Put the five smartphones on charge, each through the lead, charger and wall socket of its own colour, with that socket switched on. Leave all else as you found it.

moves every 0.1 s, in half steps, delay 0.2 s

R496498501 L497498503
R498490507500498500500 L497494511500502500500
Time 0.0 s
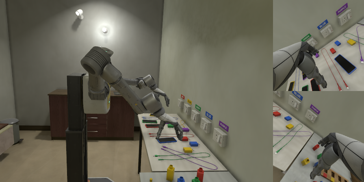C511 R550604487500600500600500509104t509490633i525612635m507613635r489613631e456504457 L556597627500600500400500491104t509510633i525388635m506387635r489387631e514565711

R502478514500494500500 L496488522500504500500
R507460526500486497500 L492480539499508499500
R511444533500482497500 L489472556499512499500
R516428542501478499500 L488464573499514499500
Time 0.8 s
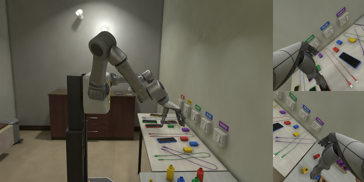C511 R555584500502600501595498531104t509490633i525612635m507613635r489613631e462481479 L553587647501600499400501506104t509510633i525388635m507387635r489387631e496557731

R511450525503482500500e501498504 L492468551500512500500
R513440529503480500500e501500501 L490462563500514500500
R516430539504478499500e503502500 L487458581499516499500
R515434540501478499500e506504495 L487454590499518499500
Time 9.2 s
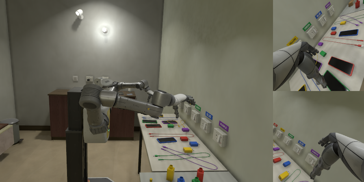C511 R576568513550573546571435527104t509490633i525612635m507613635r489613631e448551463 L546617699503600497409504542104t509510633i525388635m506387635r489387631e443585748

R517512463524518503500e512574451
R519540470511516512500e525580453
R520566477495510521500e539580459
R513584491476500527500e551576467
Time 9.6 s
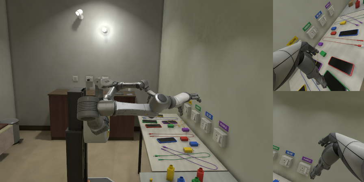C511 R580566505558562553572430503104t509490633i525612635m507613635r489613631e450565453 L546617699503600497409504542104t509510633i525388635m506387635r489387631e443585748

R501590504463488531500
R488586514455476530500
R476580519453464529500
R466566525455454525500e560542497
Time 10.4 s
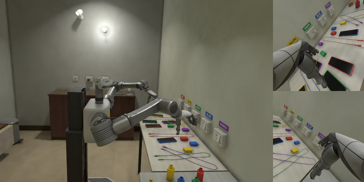C511 R574600509517596523577472558104t509490633i525612635m507613635r489613631e471586448 L546617699503600497409504542104t509510633i525388635m506387635r489387631e443585748

R462514521481454506500e542512511
R469508517486462505500e532510509
R478504512490472504500
R485500508494482503500
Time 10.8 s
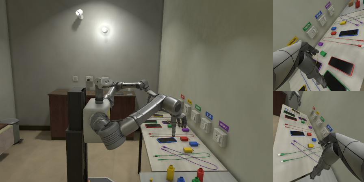C511 R565604513506599511552487585104t509490633i525612635m507613635r489613631e479588450 L546617699503600497409504542104t509510633i525388635m506387635r489387631e443585748

R493500501
hold
hold
R497498500
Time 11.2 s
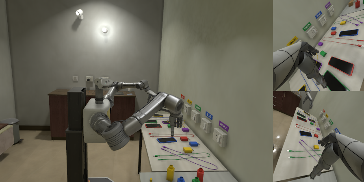C511 R563605515504600508542491590104t509490633i525612635m506613635r489613631e481589451 L546617699503600497409504542104t509510633i525388635m506387635r489387631e443585748

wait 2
Rr499486501
Rr499458493
Ri501500500r500436464
Rr501451446
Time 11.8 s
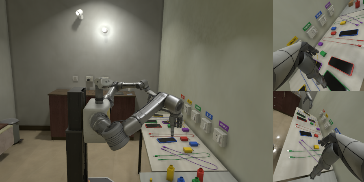C511 R563605515503600508542491590104t509490633i525612635m506613635r488603632e481589451 L546617699503600497409504542104t509510633i525388635m506387635r489387631e443585748

Rr502478456
Rr501496480
Rr501499493
Rt500503501i500499500m500499500r500500495 L497498500501502499500
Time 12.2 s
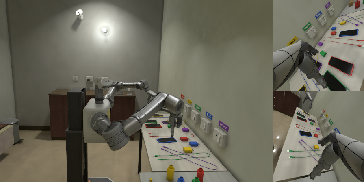C511 R563605515503600508542491590104t509490633i526612635m506613635r489543578e481589451 L546617699503600497409504542104t509510633i525388635m506387635r489387631e443585748

R497498500496498496500t501506501i500495501m500496500 L497498500501510499500
R496498501491496487500t501509500i500492500m500492500 L497498500500522497500
R493498504484492477500t502510500i500491500m500490500 L497500500497540497500
R493498504477490469500t502509500i500491500m500490500 L499498501499556496500
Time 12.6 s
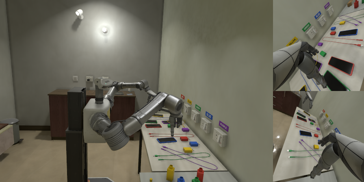C511 R563605514506600506541492591098t509495634i526608636m506610635r489543572e480588450 L546617699504600497412505546104t509510633i525388635m506387635r489387631e444585748

R493500504476490468500t502510500i500491500m500490500 L499498501499558496500
R493500504480492472500t501504500i500495500m500495500 L499498501497550497500
R494500503487494482500t501504500i500496500m500495500 L499498501499532499500
R497498500i500499500m500499500 L499498499499514499500
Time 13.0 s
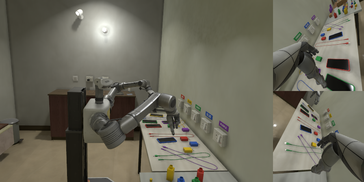C511 R563605515527596492534498594073t511507634i526596636m506597635r489543572e474586449 L546617699505600494435508576104t509510633i525388635m506387635r489387631e449590749

Rt501517499i499492500m500492499r500501498 L499498499
Rt500501500i500499500m500498500r500500499
Ri500499500m500499500
Rr500500501
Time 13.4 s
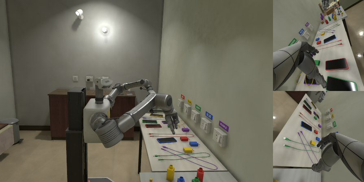C511 R563605515532594489532501595058t513517634i525590636m506591635r489544571e474585449 L546617699505600493443509582104t509510633i525388635m506387635r489387631e451591749

B500501502
B501506511
B503513526
L497500506500500500500 B505522542
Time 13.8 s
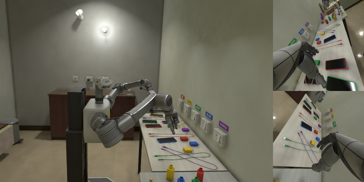C511 R563605516532594489532500595065t512510634i525591636m506592635r489544571e475585451 L546617700505600493443509582104t509510633i525388635m506387635r489387631e449591750

R498496510499500499500 B506529555
B506534564
B506536570
B506536570
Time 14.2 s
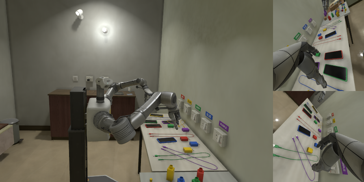C511 R573605546533594494519500598065t512510634i525591636m506592635r489544571e497585472 L532617726506600494432508573104t509510633i525388635m506387635r489387631e426591764

B506533566
B505529557
B504523546
R499500493 B503516531
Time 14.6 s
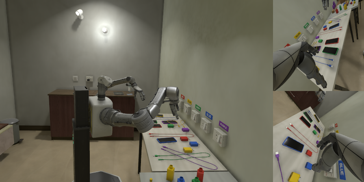C511 R580605593534594500499501600065t512510634i525591636m506592635r489544571e520585504 L504617761507600495419509558104t509510633i525388635m506387635r489387631e394591776

B502507514
hold
hold
L500498497
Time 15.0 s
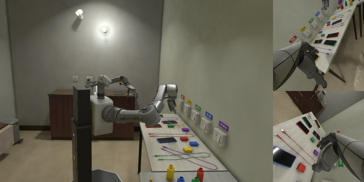C511 R580604611534594502491501600065t512510634i525591636m506592635r489544571e525585514 L491617773508600495415509552104t509510633i525388635m506387635r489387631e385591779

hold
hold
hold
hold
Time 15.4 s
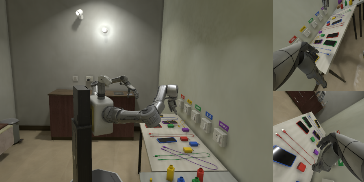C511 R581605610534594503491500600065t512510634i525591636m506592635r489544571e525585514 L492617772507600496415509552104t509510633i525388635m506387635r489387631e385591779

R502512485
R507526469
R513544448
R518558433
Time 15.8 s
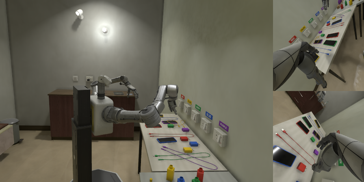C511 R581607608534594503491500600065t512510634i525591636m506592635r489544571e522584512 L492617772507600496415509552104t509510633i525388635m506387635r489387631e385591779

R521568425
R521570422
R521572422
R521570422
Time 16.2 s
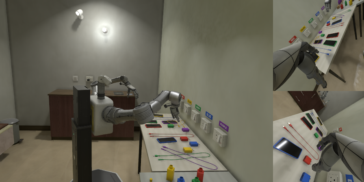C511 R586620594534594503491500600065t512510634i525591636m506592635r489544571e510576507 L492617772508600496415509552104t509510633i525388635m506387635r489387631e385591779

R521570422
R521568422
R519566426
R518560433
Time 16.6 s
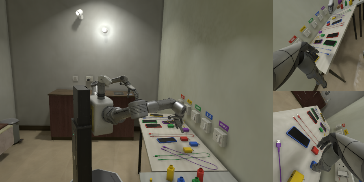C511 R591635577534594503491500600065t512510634i525591636m506592635r489544571e506572506 L492617772507600496415509552104t509510633i525388635m506387635r489387631e385591779

R513546448
R509532465500502500500
R502516482
hold
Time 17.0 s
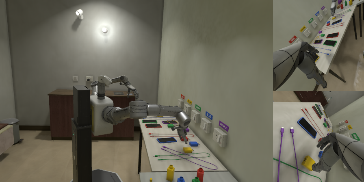C511 R595647565534594503491500600065t512510634i525591636m506592635r489544571e507574506 L492617772507600496415509552104t509510633i525388635m506387635r489387631e385591779

hold
hold
hold
hold
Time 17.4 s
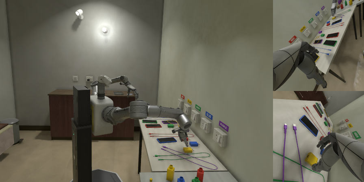C511 R595648563534594503492500600065t512510634i525591636m506592635r489544571e507574506 L492617772507600496415509552104t509510633i525388635m506387635r489387631e385591779

R500498500
hold
R499498501
hold
hold
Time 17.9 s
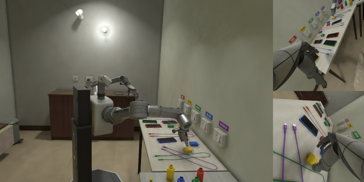C511 R595648564534594503492500600065t512510634i525591636m506592635r489544571e507574506 L492617772507600496415509552104t509510633i525388635m506387635r489387631e385591779

hold
R503508500
R506520500
R511536501
R515544502
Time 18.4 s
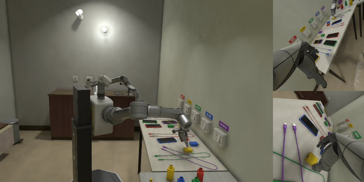C511 R596650564534594503492500600065t512510634i525591636m506592635r489544571e508575506 L492617772507600496415509552104t509510633i525388635m506387635r489387631e385591779

R515546502
R514542501
R510532499
R506520500
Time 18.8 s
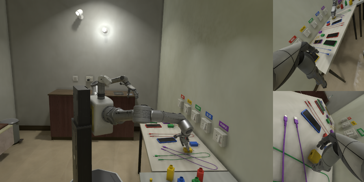C511 R599660564534594503492500600065t512510634i525591636m506592635r489544571e513581506 L492617772507600496415509552104t509510633i525388635m506387635r489387631e385591779

R503508500
hold
hold
Ri500501500
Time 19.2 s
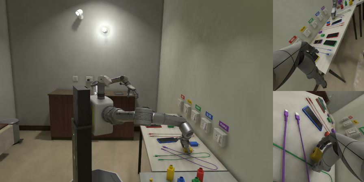C511 R600663564534594503492499600065t512510634i525591635m506592635r489544571e514583506 L492617772507600496415509552104t509510633i525388635m506387635r489387631e385591779

Rt500502500i500499500m500498500
Rt501505500i500495500m500495500
hold
Rt501504500m500495500
R499502499t501504500i500495500m500495500
Rt501504500m500495500
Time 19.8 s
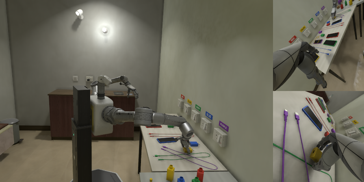C511 R601663565534594504492499600057t513515634i525590635m506587635r489544571e514584506 L492617772507600496415509552104t509510633i525388635m506387635r489387631e385591779

Rt501504500i500495500m500495500
Rt501503500m501495500
Rt501503500m501495500
Rt501503500i500495500m500495500
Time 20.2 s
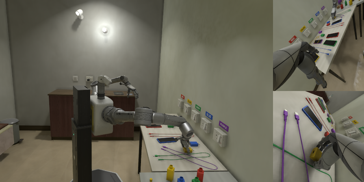C511 R601663565534594504492499600049t513519634i525588635m507580635r489544571e514584506 L492617772507600496415509552104t509510633i525388635m506387635r489387631e385591779

Rt500499500m499500500
Rm500501500
Ri501495500
hold
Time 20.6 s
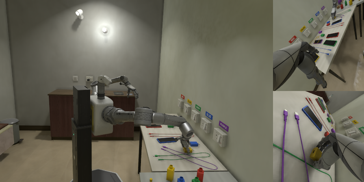C511 R601663565534594504492499600048t513519634i525587635m507579635r489544571e514584506 L492617772507600496415509552104t509510633i525388635m506387635r489387631e385591779

hold
R497502497497498500500i500495500
hold
Ri500495500
Ri500495500
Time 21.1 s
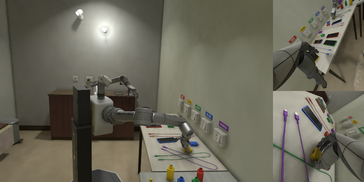C511 R601663565534594503491500600047t513519634i525585636m507579635r489544571e514584506 L492617772507600496415509552104t509510633i525388635m506387635r489387631e385591779

Ri500495500
Ri500494500
hold
Ri501494500
Ri501494500
Ri501493499
Ri500493499
Ri500493500
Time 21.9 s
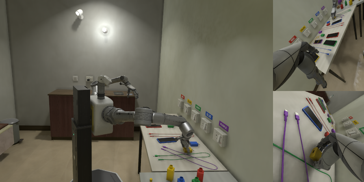C511 R601662565534594503491500600045t513519634i526580636m507579635r489544571e514584506 L492617772507600496415509552104t509510633i525388635m506387635r489387631e385591779

hold
Ri500497500
Rt501517497i499491497m499492497r500500498
Rt503534491i498483495m499484495r500500497
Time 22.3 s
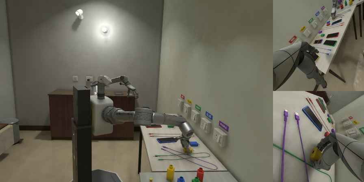C511 R600662565534594503491500600044t513518634i526577636m507579635r489544571e514584506 L492617772507600496415509552104t509510633i525388635m506387635r489387631e385591779

Rt505545484i498476492m499480492r500500497
Rt504543484r500500497
Rt504543484i497475492m499479492r500500497
Rt504543484r500500497
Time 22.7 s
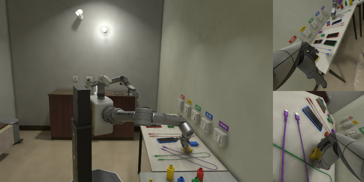C511 R601663565534594503491500600038t514522634i526576635m507576634r489544568e514584506 L492617772507600496415509552104t509510633i525388635m506387635r489387631e385591779

Rt504543483r500501497
Rt504543483r500501497
R499500499t504543483r500501497
R499482499t504543483r500501497
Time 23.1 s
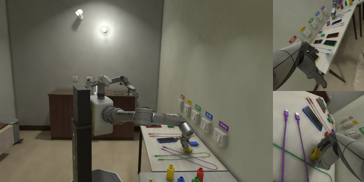C511 R600663564534594503491500600038t514523634i525576635m506576634r489544564e514584506 L492617772507600496415509552104t509510633i525388635m506387635r489387631e385591779

R500460503t504543483
R501446534t502536488i499478494m500483494r500501498
R504448570t501531491i499481495m500485495r500501499
R506460599t502535488i498479494m500483494
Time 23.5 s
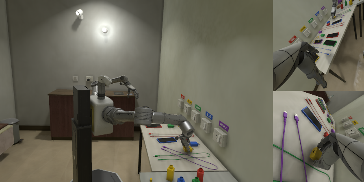C511 R601658565534594503491500600038t514522634i525576635m506576634r489546561e514582506 L492617772507600496415508552104t509510633i525388635m506387635r489387631e385591779

R507470615t503539486i497477493m500481493
R508476622t503543483i497475492m499479492
R507476621t503543483e565548539
R507476621t503543483e568544549
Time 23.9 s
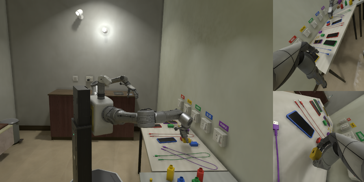C511 R602650587534594502491501600038t514522634i526576636m508576635r489546560e523591510 L492617772507600496415508552104t509510633i525388635m506387635r489387631e385591779

R507476621t503543483
R507476621t503543483
R508476619t503543483
R507476618t503543483
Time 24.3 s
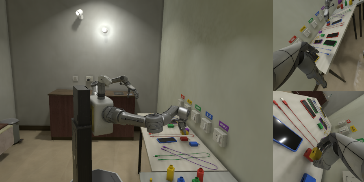C511 R604645613534594502491501600037t514522634i527576636m507576635r489546560e538600522 L492617772507600496415508552104t509510633i525388635m506387635r489387631e385591779

R508476619t503543483
R507476621t503543483e557518596
R507476618t503543483e551506602
R507476618t503543483
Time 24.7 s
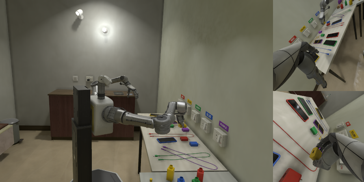C511 R606641639534594502491501600037t514522634i527576636m507576635r489546560e551606541 L492617772507600496415508552104t509510633i525388635m506387635r489387631e385591779

R507476618t503543483
R508476619t503543483
R508476619t503543483
R508476617t503543483
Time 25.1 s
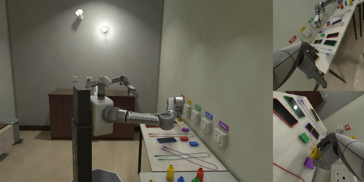C511 R608636664534594502491501600037t514522634i527576636m507576635r489546560e560606564 L492617772507600496415508552104t509510633i525388635m506387635r489387631e385591779

R507476615t503543483
R507478609t503543483
R508480601t503543483
R507486577t503543483e490482587
